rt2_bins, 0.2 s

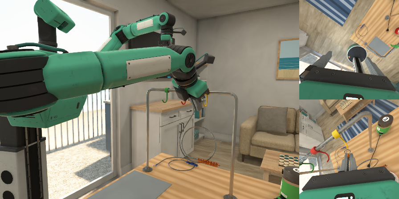R 697 -75 335, 28 63 -72, 71 -64 -28, 4. L 536 325 532, 0 0 -100, 0 -100 0, 110. Base. Camera 676 -753 433, -21 97 -12, 98 21 1

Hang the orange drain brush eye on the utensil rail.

0 131 136 122 134 126 128 255 128 128 128 128 128 128 0 128 128 128
